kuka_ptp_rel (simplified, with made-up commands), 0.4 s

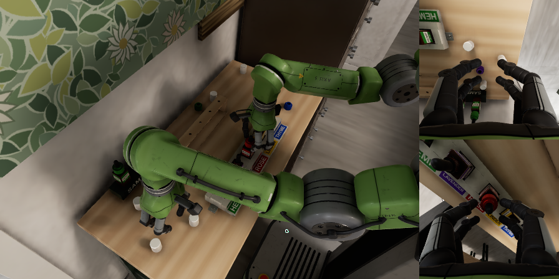R joints -31 -36 70 64 138 122 -149, 367 -24 90, 0 0 -100, 75 -66 0, 38, tips 18 -27 146, 18 27 146, -18 27 146, -18 -27 146. L joints 21 -24 65 68 127 138 17, 425 329 139, 0 0 -100, -1 100 0, 28, tips 18 22 147, 18 -22 147, -18 -22 147, -18 22 147. Torso joints 823. Base. Camera 208 511 763, 32 -53 -78, -84 -54 2

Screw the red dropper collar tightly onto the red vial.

R: PTP_REL {A1 0.17, A2 -0.17, A3 0.12, A4 0.12, A5 -0.06, A6 0.10, A7 -0.23}
R: GRIP(23.8)
R: SET_thumb({thumb_x 0.0, thumb_y 7.0, thumb_z 0.3})
R: SET_index({index_x 0.0, index_y -8.5, index_z -0.1})
R: SET_middle({middle_x 0.0, middle_y -4.7, middle_z 0.0})
R: SET_ring({ring_x 0.0, ring_y 4.8, ring_z -0.1})
L: GRIP(27.4)
